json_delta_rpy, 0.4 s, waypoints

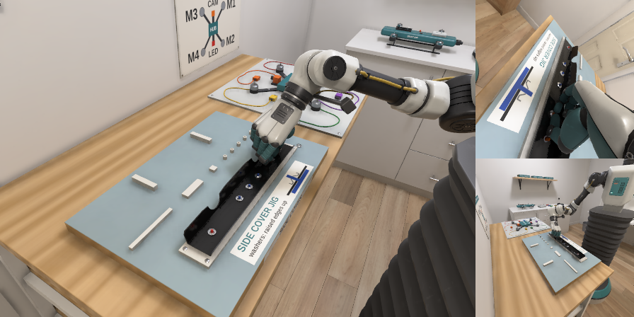R 401 -284 34, 19 -8 -98, 41 91 1, 0, tips 18 37 102, 20 54 103, 7 44 69, -10 40 61, -21 39 55. Base. Camera 364 277 459, 15 -78 -61, -97 -22 4

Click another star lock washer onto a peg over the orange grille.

{"arm": {"position": {"x": -2.0, "y": -2.2, "z": -8.2}, "rotation": {"roll": -0.1, "pitch": 0.7, "yaw": -0.1}, "thumb": {"thumb_x": 0.0, "thumb_y": 2.1, "thumb_z": 1.8}, "index": {"index_x": -1.1, "index_y": 0.2, "index_z": 2.7}, "middle": {"middle_x": 0.0, "middle_y": 0.1, "middle_z": -1.1}, "ring": {"ring_x": 0.1, "ring_y": -0.1, "ring_z": -0.9}, "little": {"little_x": 0.8, "little_y": 0.1, "little_z": -1.4}}, "base": {"forward": 0.0, "left": 0.2, "turn_left": 0.0}}
